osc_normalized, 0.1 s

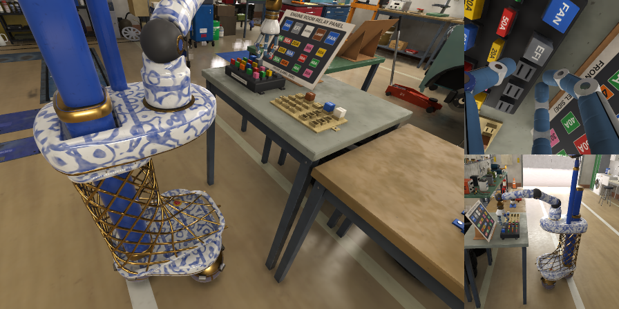R 614 219 956, 0 1 -100, 100 1 0, 25, tips 0 -41 146, 9 5 147, -9 5 147. Base. Camera -129 -655 1254, 44 64 -63, 85 -52 7

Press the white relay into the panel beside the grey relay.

[0.003, -0.131, 0.007, 0.000, 0.000, 0.000, 0.64, 0.000, 0.000, 0.000, 0.000, 0.000, 0.000, 0.000, 0.000, 0.000, 0.000, 0.000, 0.000]
